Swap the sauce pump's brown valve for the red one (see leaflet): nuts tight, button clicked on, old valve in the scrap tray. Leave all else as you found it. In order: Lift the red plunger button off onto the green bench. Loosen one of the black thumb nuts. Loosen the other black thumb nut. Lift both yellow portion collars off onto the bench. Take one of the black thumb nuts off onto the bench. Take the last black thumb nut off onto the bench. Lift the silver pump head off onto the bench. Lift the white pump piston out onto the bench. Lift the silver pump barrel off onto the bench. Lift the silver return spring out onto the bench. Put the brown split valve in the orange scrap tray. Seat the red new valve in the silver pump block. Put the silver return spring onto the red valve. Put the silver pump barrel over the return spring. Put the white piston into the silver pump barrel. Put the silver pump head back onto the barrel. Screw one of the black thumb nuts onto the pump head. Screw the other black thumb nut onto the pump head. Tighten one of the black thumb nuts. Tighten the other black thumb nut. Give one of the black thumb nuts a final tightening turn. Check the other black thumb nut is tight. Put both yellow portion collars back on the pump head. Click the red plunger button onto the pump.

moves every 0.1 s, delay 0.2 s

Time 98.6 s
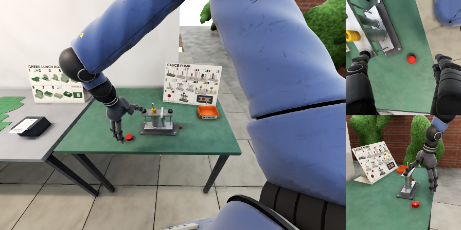C543 R451621360513596525456528414152t500401673i515591678m485591678e527479364

R511502512t500513505
R502503515t500512505e513506507
R493503516t500510505
R486503509
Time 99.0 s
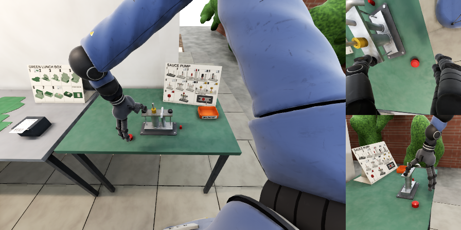C543 R456620364513596525457528414152t500408676i515591678m485591678e532479366

R482504501
R484504492
R488503485t500512505
R498502482
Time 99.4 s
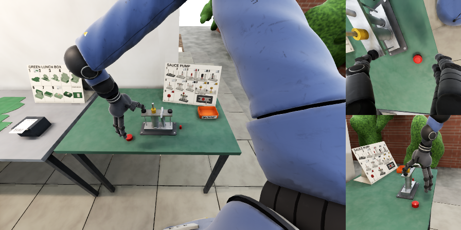C543 R450620366514596526455529416152t500405676i515591678m485591678e528480365

R507502482t500515506
R513502488e518502506
R517502495t500516506
R516502504t500516506
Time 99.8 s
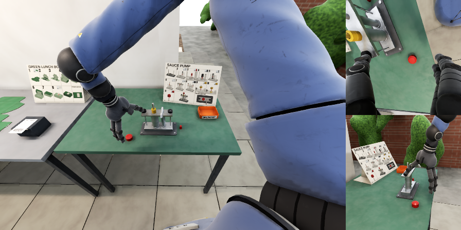C543 R451620360513596526456529415152t500404675i515591678m485591678e527479364

R511503512t500516505
R502504517
R493505517t500509503
R484506511t500507503
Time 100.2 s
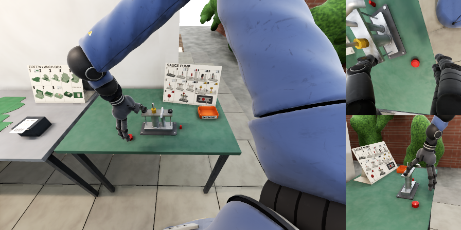C543 R456619364513595527456530415152t500413678i515591678m485591678e531478365

R481506502t500507503e497509505
R484505491t500508503
R489504484
R498503482
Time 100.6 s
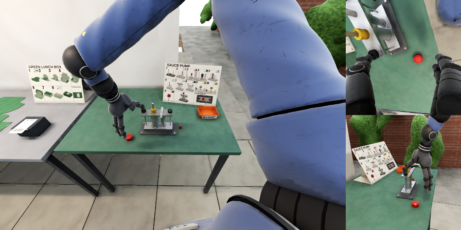C543 R450620367514595526455530416152t500408676i515591678m485591678e528479365

R506502482
R513502487t500514506
R517502496t500514506
R516503506t500513505
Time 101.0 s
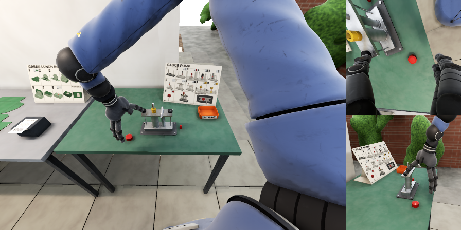C543 R451620360513596526456529415152t500406676i515591678m485591678e526479364

R511504514e523506510
R501504518t500506502
R492505518t500503501
R483507513t500500501
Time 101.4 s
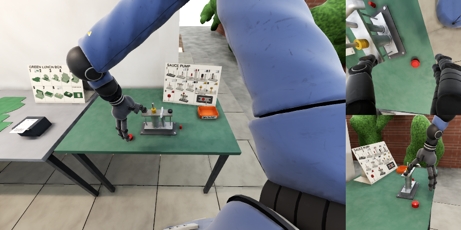C543 R456619364514595527456530416152t500416680i515591678m485591678e531478366

R481506503t500503501
R484504491
R489503484
R498502481
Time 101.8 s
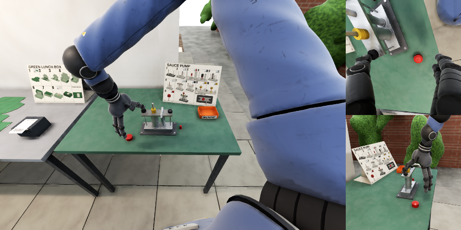C543 R450620366514595526455530416152t500405676i515591678m485591678e528480365

R507501482t500513505e512501504
R514501488t500514506
R517502495t500515506
R516502505t500514506
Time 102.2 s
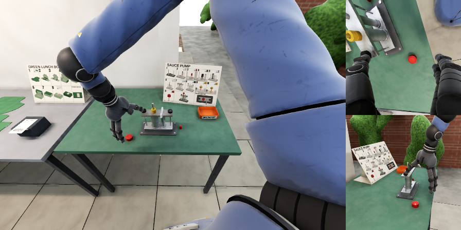C543 R451620360513596525456529415152t500404675i515591678m485591678e526479364

R511503513t500513505
R502504517
R492505517
R484505511t500508503
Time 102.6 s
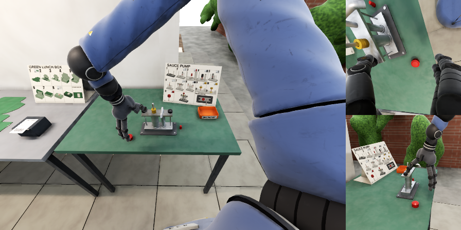C543 R456619364513596526456529415152t500411678i515591678m485591678e532478366

R480505502t500509503e496508504
R483504491
R489503483
R499503481
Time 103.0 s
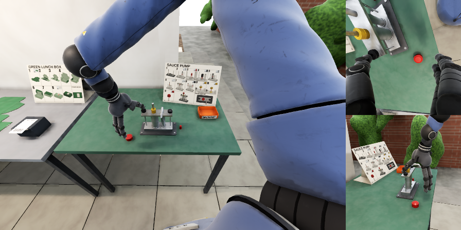C543 R450620367514596526455530416152t500406676i515591678m485591678e528479365

R507503482
R514502488t500515505
R517502496t500515506
R515503505
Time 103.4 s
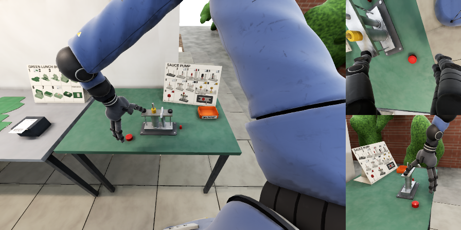C543 R451620360513596526456529415152t500405675i515591678m485591678e526479364

R511504513e522506509
R502505518
R493506519t500503501
R484507514t500499500
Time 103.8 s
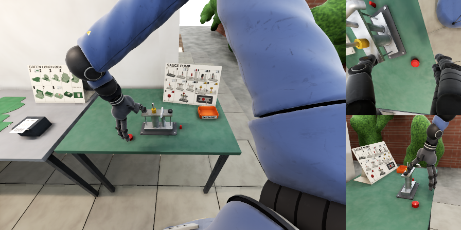C543 R456619363514595527456530416152t500417680i515591678m485591678e531478365

R481507504t500501501
R483505492
R489503484t500507503
R498502481t500510504
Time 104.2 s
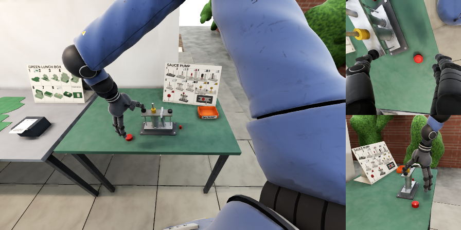C543 R450620367514595526455530416152t500406676i515591678m485591678e528479365

R507502481t500512505e512501504
R514502488t500514505e518501506
R517502495t500515506
R515502505t500515506
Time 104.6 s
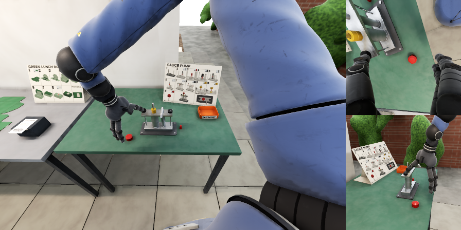C543 R451620360513596526456529415152t500403675i515591678m485591678e526479364

R511501513t500514505
R502495518
R495489519
R495491512t500505502
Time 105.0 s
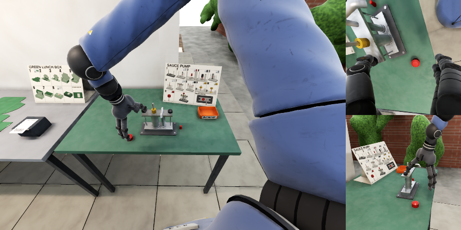C543 R456619364513596526456529415152t500412678i515591678m485591678e532478365

Rt500500501
Rt500492497
Rt500490496
hold
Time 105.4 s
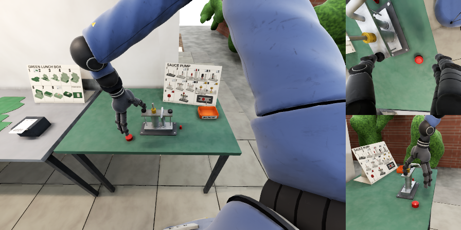C543 R455616368512597523456526414151t500417680i515591678m485591678e536478365

hold
hold
hold
R500491498
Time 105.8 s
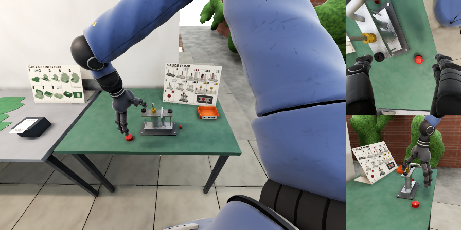C543 R455616368512597523456526414152t500409677i515591678m485591678e537478366

R502483498
R512476498e519486492
R523473498e530483491
R534477499e539488494
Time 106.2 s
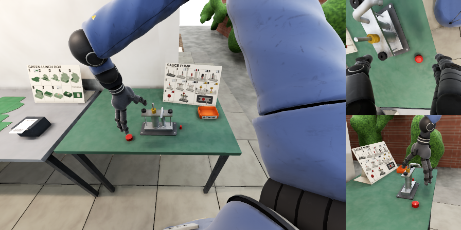C543 R456611368512597523456526414152t500408676i515591678m485591678e539476365

R541486499e543494498
R543496499e543499500
R544502499e542503501
R542511498e537509504
